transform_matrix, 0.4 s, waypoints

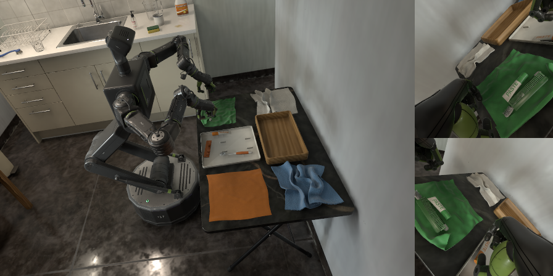R 414 -135 98, 0 0 -100, 94 33 0, 15, tips 17 26 107, 17 68 108, 7 43 74, -10 40 66, -21 39 60. L 408 126 82, 4 0 -100, -98 22 -3, 22, tips 17 -21 107, 17 -72 107, 6 -44 74, -10 -40 66, -21 -39 60. Base. Camera 547 -1335 1029, -10 74 -66, 99 0 -15
right matrix: -0.333 0.943 0.001 0.414 0.943 0.333 -0.001 -0.135 -0.001 0.000 -1.000 0.098; gripper: 0.015; thumb: 0.017 0.026 0.107; index: 0.017 0.068 0.108; middle: 0.007 0.043 0.074; ring: -0.010 0.040 0.066; little: -0.021 0.039 0.060
left matrix: -0.216 -0.976 0.036 0.408 -0.976 0.216 0.004 0.126 -0.011 -0.034 -0.999 0.082; gripper: 0.022; thumb: 0.017 -0.021 0.107; index: 0.017 -0.072 0.107; middle: 0.006 -0.044 0.074; ring: -0.010 -0.040 0.066; little: -0.021 -0.039 0.060
base: 0.000 0.000 0.000

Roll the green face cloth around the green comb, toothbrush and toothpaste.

right matrix: -0.333 0.943 0.001 0.414 0.943 0.333 -0.002 -0.134 -0.002 0.000 -1.000 0.098; thumb: 0.017 0.025 0.107
left matrix: -0.257 -0.966 0.002 0.404 -0.966 0.257 0.002 0.152 -0.002 -0.001 -1.000 0.085; middle: 0.006 -0.044 0.073; little: -0.021 -0.039 0.059
